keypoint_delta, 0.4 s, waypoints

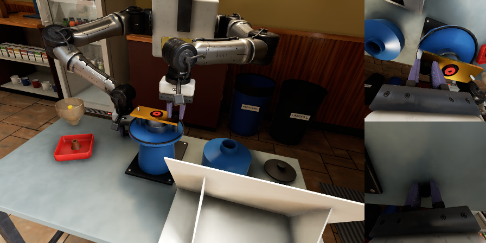R -201 536 728, 0 100 1, -100 0 -5, 24. L 2 323 551, 0 100 0, -99 0 14, 24. Camera 552, 3 54 84, 100 -6 0

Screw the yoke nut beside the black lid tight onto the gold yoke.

R499500500490499499511499500 L499501500498499530502499468
